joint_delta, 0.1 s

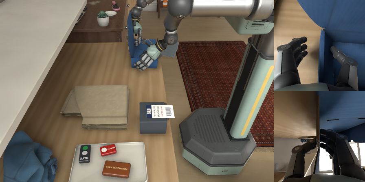R joints 80 50 -111 69 -25 52 -48, 621 -221 54, 5 82 -56, -100 5 -2, 0, tips 0 -8 142, 23 8 145, 0 7 145, -23 6 145. L joints 94 3 -126 102 -57 -51 -86, 592 -3 42, 73 -7 -68, -8 -100 1, 67, tips 0 42 145, 23 -42 147, 0 -43 147, -23 -43 147. Torso joints 727. Base. Camera 601 1086 721, 0 -77 -64, -100 1 -1

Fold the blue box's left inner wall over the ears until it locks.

R488497504488507516498500t500519489i500484492m500492497r500493497 L495496497496499490501492t500496500i500503500m500504499r500504499 B500500500
